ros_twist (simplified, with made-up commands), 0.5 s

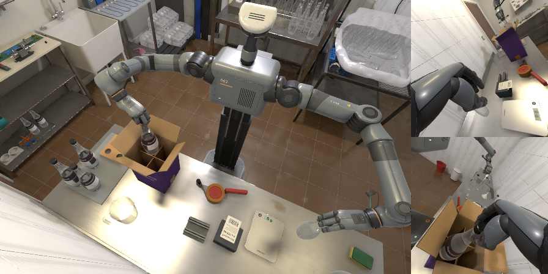R 404 -351 458, 1 9 -100, 22 97 9, 22, tips 18 26 123, 25 66 125, 6 64 124, -14 43 56. L 487 504 379, 17 -33 -93, -42 83 -37, 20, tips 17 -28 124, 25 -65 125, 6 -65 125, -14 -66 121. Base. Camera 841 112 1195, -53 -19 -83, -39 92 4

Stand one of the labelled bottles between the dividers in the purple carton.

right_twist: {linear: {x: 0.000, y: 0.000, z: -0.201}, angular: {x: 0.00, y: 0.00, z: 0.00}}
right_gripper: {position: 0.007}
right_thumb: {thumb_x: -0.002, thumb_y: 0.000, thumb_z: 0.000}
right_index: {index_x: 0.000, index_y: 0.000, index_z: 0.000}
right_middle: {middle_x: 0.000, middle_y: 0.000, middle_z: 0.000}
right_ring: {ring_x: 0.000, ring_y: 0.000, ring_z: 0.000}
left_twist: {linear: {x: 0.000, y: 0.000, z: 0.000}, angular: {x: 0.00, y: 0.00, z: 0.00}}
left_gripper: {position: 0.020}
left_thumb: {thumb_x: 0.000, thumb_y: 0.000, thumb_z: 0.000}
left_index: {index_x: 0.000, index_y: 0.000, index_z: 0.000}
left_middle: {middle_x: 0.000, middle_y: 0.000, middle_z: 0.000}
left_ring: {ring_x: 0.000, ring_y: 0.000, ring_z: 0.000}
cmd_vel: {linear: {x: 0.000, y: 0.000}, angular: {z: 0.000}}
